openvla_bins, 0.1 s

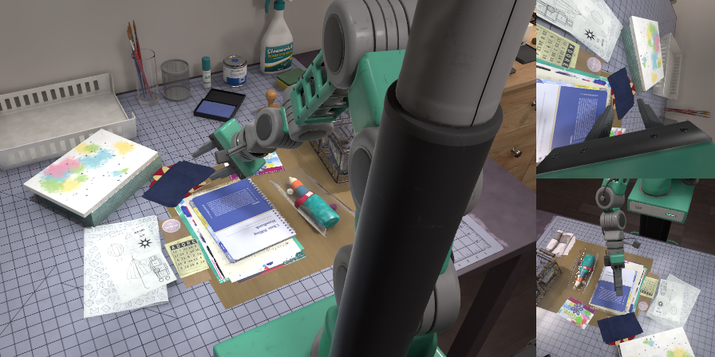R -131 -32 1144, -59 22 78, -58 -79 -21, 50. Camera 1624, 4 -75 -66

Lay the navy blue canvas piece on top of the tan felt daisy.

done
